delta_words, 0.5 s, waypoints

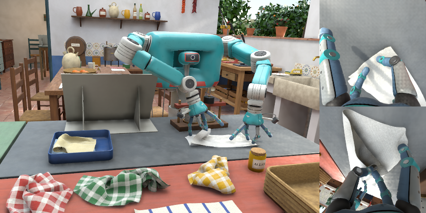R 220 404 1135, 43 89 -17, 37 -1 93, 0, tips 0 -7 123, 75 0 122, 0 6 122, -75 0 122. L 419 438 1119, 1 100 0, 24 0 -97, 27, tips 0 20 123, 96 0 108, 0 -20 123, -96 0 108. Base. Camera 452, 1 26 96, 100 -4 0

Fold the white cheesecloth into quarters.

R left 3 down 5 near 5 tipaway 0t500528477i500500499m500463464r501500500 L down 3 tipaway 0 open 4t500502500i500500500m500498501r501500500
